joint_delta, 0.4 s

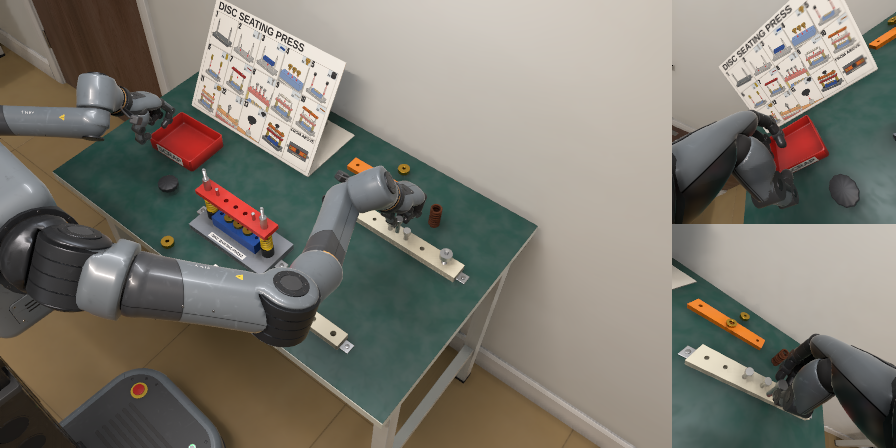R joints 49 59 -68 82 45 -42 54, 698 -314 125, 1 0 -100, 100 -6 1, 10, tips 16 33 123, 25 60 124, 6 58 124, -13 42 57. L joints 2 58 -33 128 13 -74 69, 490 259 144, 0 0 -100, -97 -26 0, 19, tips 17 -22 108, 26 -70 109, 6 -44 75, -13 -40 67. Torso joints 729. Base. Camera -29 -815 1222, 45 42 -79, 69 -73 0

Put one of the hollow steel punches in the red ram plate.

R468550527707418381626490t501510497i500495499m500495498r500499500 L499500500500500500500500t500500500i500500500m500500500r500500499
